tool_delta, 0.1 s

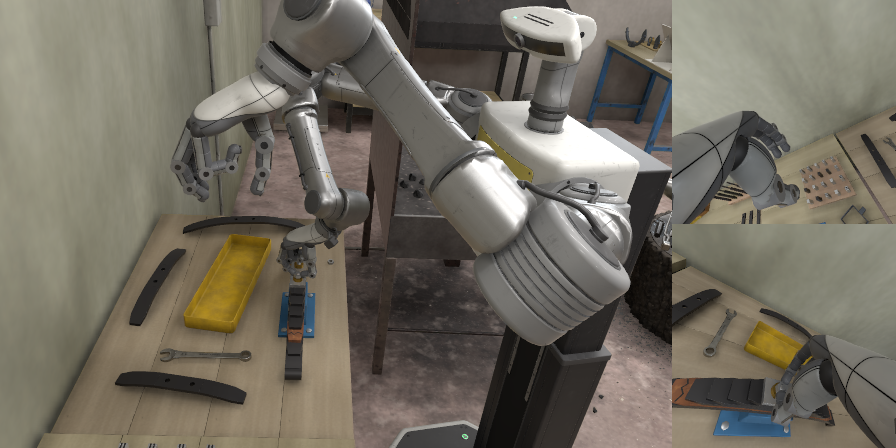R -51 789 1064, 1 100 0, -94 0 34, 3, tips 18 37 122, 19 65 123, 7 48 68, -11 46 61. L -116 315 605, 0 100 0, 98 0 19, 49, tips 13 -18 134, 25 -83 135, 6 -83 135, -11 -44 71. Base. Camera 939, 3 52 86, 100 -5 0

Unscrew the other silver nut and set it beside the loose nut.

R501501501499501440497t501510497i502489495m500500500r500500500 L500500500500500500500t500500500i500500500m500500500r500500501 B500500500
